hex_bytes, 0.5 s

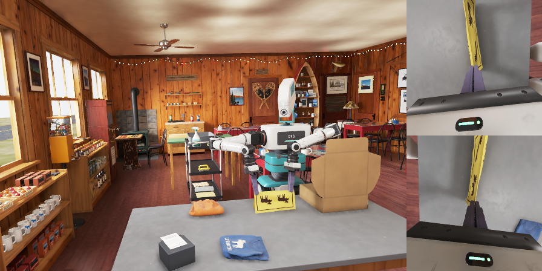R 294 555 1521, 16 98 -13, 13 -15 -98, 2. L 505 555 1547, -11 98 -16, -12 14 98, 2. Base. Camera 672, 0 13 99, 100 4 0

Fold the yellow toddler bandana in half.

81BA7074D4BD7FA78BF5C81859474EB4D814878FFF800800800
